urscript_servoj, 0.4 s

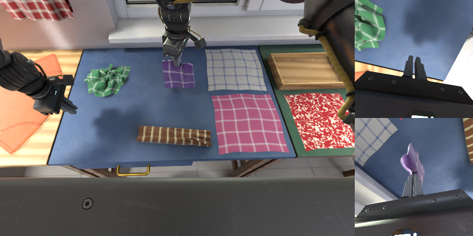R joints 107 -9 -125 70 -58 23 -75, 597 0 942, 9 -1 -100, -91 40 -8, 2. L joints 103 61 -123 119 -59 -4 57, 433 372 877, 7 -13 -99, -100 -4 -7, 7. Torso joints 732. Base. Head 0 62. Camera 115 0 1408, 47 0 -88, 0 -100 0
servoj([1.8694, -0.1513, -2.1879, 1.2262, -1.0202, 0.4039, -1.3086]) # right
rq_move(251) # right
servoj([1.7994, 1.0611, -2.1441, 2.0847, -1.0382, -0.0656, 1.0027]) # left
rq_move(240) # left
set_torso([0.732])
set_base([0.000, 0.000, 0.0000])
set_head([-0.0014, 1.0812])

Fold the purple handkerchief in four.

servoj([1.8595, -0.1265, -2.2151, 1.1848, -0.9993, 0.3969, -1.6445]) # right
rq_move(255) # right
servoj([1.7979, 1.0598, -2.1443, 2.0840, -1.0373, -0.0665, 1.0030]) # left
rq_move(236) # left
set_head([-0.0042, 1.0815])
